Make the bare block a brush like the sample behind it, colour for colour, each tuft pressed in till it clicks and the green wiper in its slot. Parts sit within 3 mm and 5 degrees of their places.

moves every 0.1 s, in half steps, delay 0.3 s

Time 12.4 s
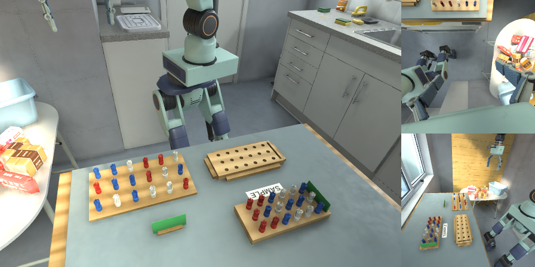C539 R421551431500600500417500444138e487476489

hold
B504497500
B512491500
B521484500
B524481501
B519484501
B509493500
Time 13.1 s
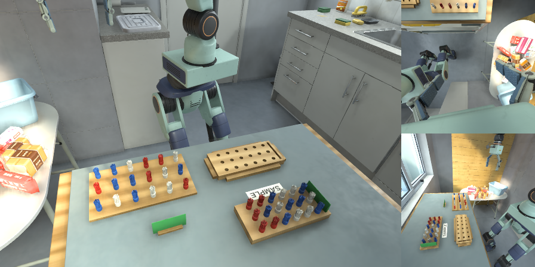C539 R420551424500600500417500444138e486476483

hold
hold
hold
hold
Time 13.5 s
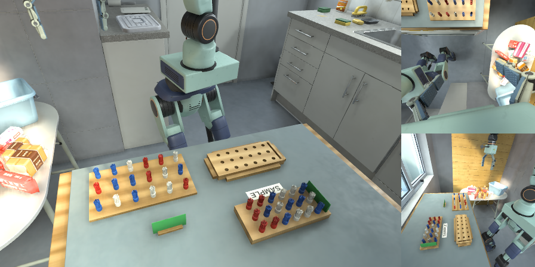C539 R420551419500600501417501444138e486476476

hold
R523502487500496500460
R546508471500492500460
R569516455500488500460
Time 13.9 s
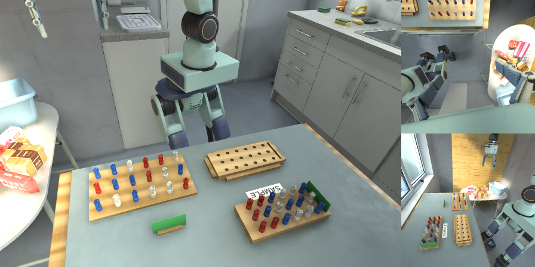C539 R420551419500600500417500444138e486476477

R583524447500486500460
R591532444500486500460
R589536445500486500460
R585540446500484500460
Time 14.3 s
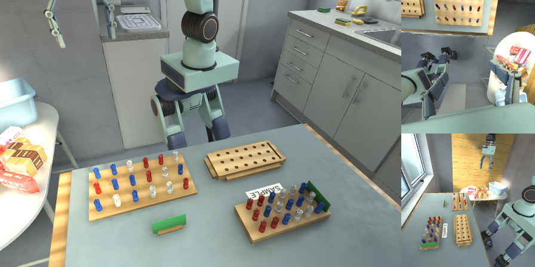C539 R434555410500600500422500438101e490475477

R582544448499484498460
R580548450499486498473
R578552451499486498500
R574554452499484498500
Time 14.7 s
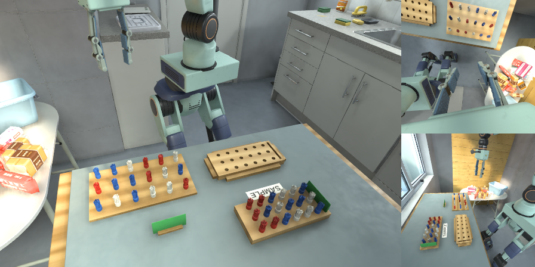C539 R455565397500600501430500428035e492476474

R574556455499484498500
R569560455500486500500
R566564458500486500500
R563566460497484500500
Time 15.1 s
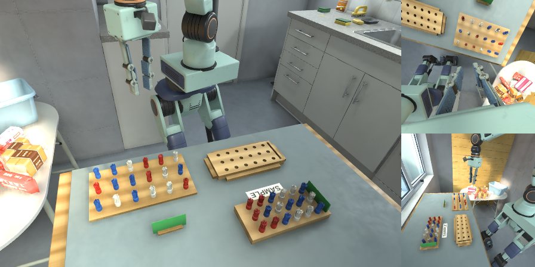C539 R469575387500600501438501421030e492477467

R560568463497484500500
R555570467499486498500e489524450
R548572467499486498500
R537566476499488498500
